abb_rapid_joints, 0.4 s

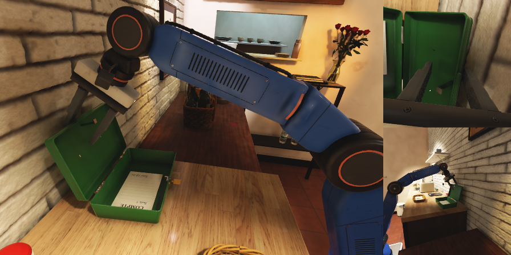R joints 2 18 54 3 74 -96, 1091 -84 187, 56 4 -83, 83 6 56, 60. Camera 773 312 424, 10 -89 -43, -99 -14 6
MoveAbsJ [1.9,17.8,54.0,3.2,74.2,-95.8], vmax, fine, tool0;
g_MoveTo 59.8;

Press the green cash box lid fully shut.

MoveAbsJ [2.3,14.5,58.0,3.4,73.5,-96.2], vmax, fine, tool0;
